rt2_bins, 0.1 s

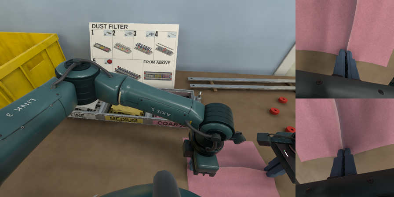R 307 -332 25, 0 0 -100, 100 2 0, 3. L 303 -110 25, 0 0 -100, -100 -1 0, 2. Base. Head 6 43. Camera 112 8 465, 73 7 -68, 10 -100 0

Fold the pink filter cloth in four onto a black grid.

0 128 128 134 128 128 128 242 128 128 134 128 129 127 249 128 128 128 128 128
